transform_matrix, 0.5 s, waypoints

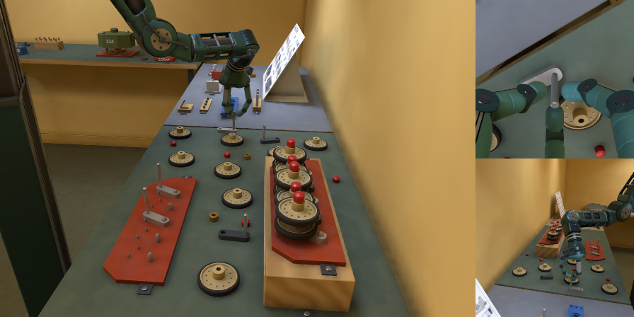R 511 107 74, 0 0 -100, 6 -100 0, 18, tips 0 -18 152, 15 8 152, -15 8 153. Base. Camera 56 -965 500, 36 81 -46, 92 -39 2
matrix: 0.998 0.060 0.002 0.511 0.060 -0.998 -0.004 0.107 0.002 0.004 -1.000 0.074; gripper: 0.018; thumb: 0.000 -0.018 0.152; index: 0.015 0.008 0.152; middle: -0.015 0.008 0.153
base: 0.000 0.000 0.000

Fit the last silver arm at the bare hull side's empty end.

matrix: 0.998 0.061 0.004 0.511 0.061 -0.998 -0.003 0.108 0.004 0.003 -1.000 0.071; gripper: 0.000; thumb: 0.000 -0.008 0.152; index: 0.007 0.004 0.152; middle: -0.007 0.004 0.152
